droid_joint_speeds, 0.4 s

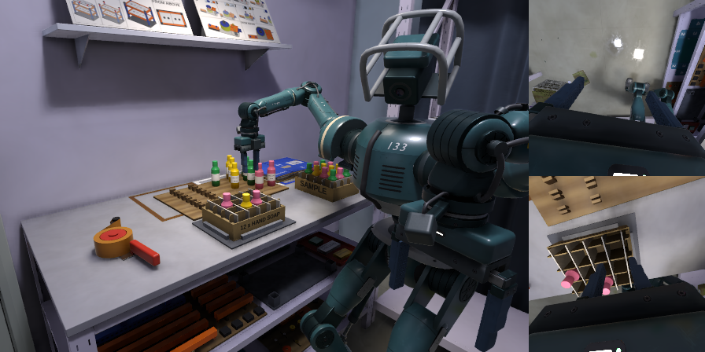R joints 26 121 -27 121 -63 79 -91, 288 -442 186, -1 2 -100, -97 -25 0, 42. L joints -24 122 29 95 119 -88 19, 426 406 239, 0 0 -100, 0 -100 0, 110. Torso joints 324. Base. Camera 774 610 512, -44 -85 -29, -89 46 0

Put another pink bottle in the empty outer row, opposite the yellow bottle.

[0.49, 0.32, -0.81, -0.28, 0.04, -0.03, -0.82, 0.62, 0.00, 0.00, 0.00, 0.00, 0.00, 0.00, 0.00, 0.00, -0.001, 0.000, 0.000, 0.000]
